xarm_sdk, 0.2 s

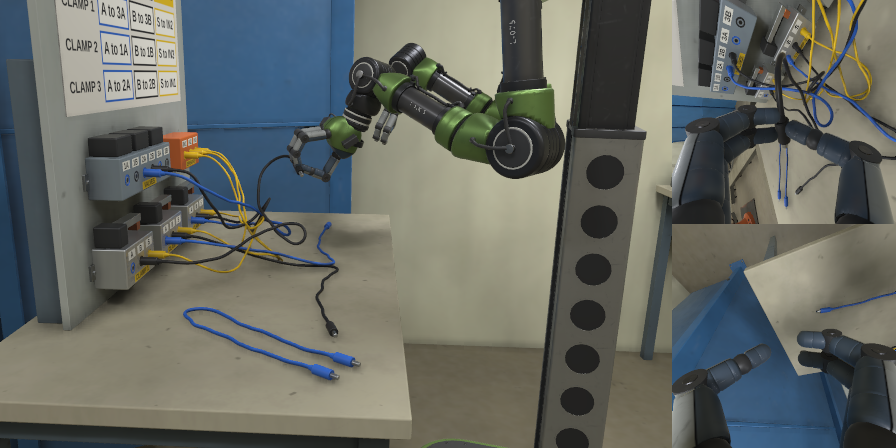R 400 -311 222, 34 2 -94, -3 100 1, 26, tips 0 -22 130, 12 21 130, -12 21 131. L 459 183 220, 70 48 -53, -27 -50 -82, 5, tips 0 10 127, 12 -12 131, -12 -13 131. Base. Camera 23 1288 405, 29 -92 -25, -95 -30 1
right.set_servo_cartesian([400.0, -310.6, 222.1, 179.1, 19.7, -178.5])
right.set_gripper_position(172)
right.move_thumb(0.0, -21.7, 129.9)
right.move_index(11.5, 20.9, 130.5)
right.move_middle(-11.5, 21.0, 130.6)
left.set_servo_cartesian([459.1, 182.6, 219.9, -122.6, -13.1, -47.5])
left.set_gripper_position(34)
left.move_thumb(0.0, 10.0, 127.1)
left.move_index(11.5, -11.8, 130.6)
left.move_middle(-11.5, -12.5, 131.2)
base.move(0.0, 0.0, 0.0)

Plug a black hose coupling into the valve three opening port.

right.set_servo_cartesian([399.8, -310.5, 222.2, 179.2, 19.7, -178.5])
right.set_gripper_position(170)
right.move_index(11.5, 21.0, 130.4)
right.move_middle(-11.5, 21.1, 130.5)
left.set_servo_cartesian([483.5, 189.0, 226.8, -118.8, -1.0, -65.1])
left.set_gripper_position(0)
left.move_thumb(0.0, 4.4, 124.4)
left.move_index(11.5, -6.4, 127.2)
left.move_middle(-11.5, -4.9, 127.1)
